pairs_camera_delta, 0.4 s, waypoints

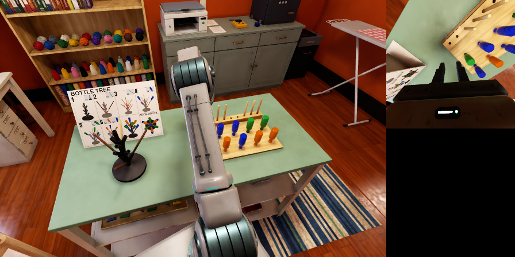R 1 -130 944, 3 74 67, 91 25 -32, 28. Base. Head -28 46. Camera 789, 0 -70 -71

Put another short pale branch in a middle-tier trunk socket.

position x=+138 y=-3 z=+65 rotation rx=+3.1 ry=+5.7 rz=+7.6 | base forward=+0 left=+0 turn_left=+0.0
